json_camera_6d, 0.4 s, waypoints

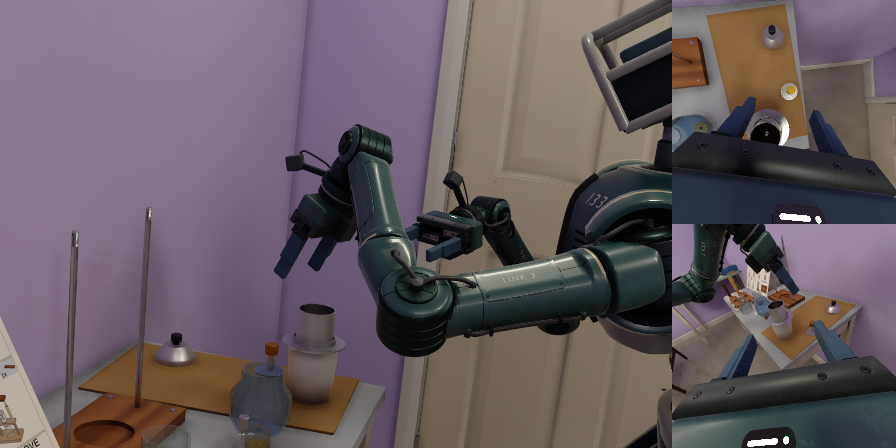R 127 40 1444, -73 28 -62, -68 -20 71, 80. L -54 62 1307, -46 80 39, 55 -8 83, 76. Base. Camera 515, 10 -98 -19
{"right": {"position": [0.127, 0.040, 1.444], "rotation": [-0.074, -0.939, -0.336, -0.679, -0.199, 0.706], "gripper": 0.080}, "left": {"position": [-0.054, 0.062, 1.307], "rotation": [-0.694, -0.596, 0.405, 0.554, -0.083, 0.828], "gripper": 0.076}, "base": [0.000, 0.000, 0.000]}

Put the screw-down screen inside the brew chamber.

{"right": {"position": [0.038, 0.130, 1.340], "rotation": [0.030, -0.967, -0.252, -0.650, -0.210, 0.730], "gripper": 0.080}, "left": {"position": [-0.097, 0.153, 1.371], "rotation": [-0.757, -0.204, 0.621, 0.645, -0.085, 0.759], "gripper": 0.076}, "base": [0.000, 0.000, 0.000]}
